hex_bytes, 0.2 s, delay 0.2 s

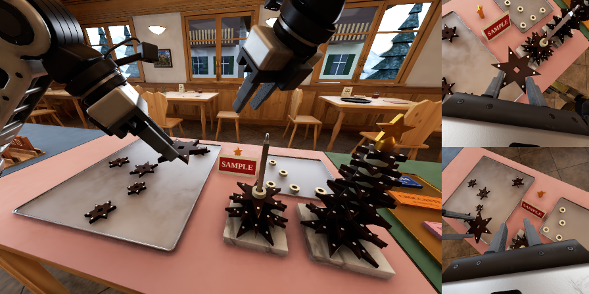R 53 56 299, -34 77 54, 85 0 53, 35. L -101 128 253, 49 84 23, 42 0 -91, 46. Base. Camera 1131, 0 45 89, 100 0 0

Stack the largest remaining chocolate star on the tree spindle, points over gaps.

9F192B7E383680E7C0AFB9448887BC7D57FD83EAB5800800800
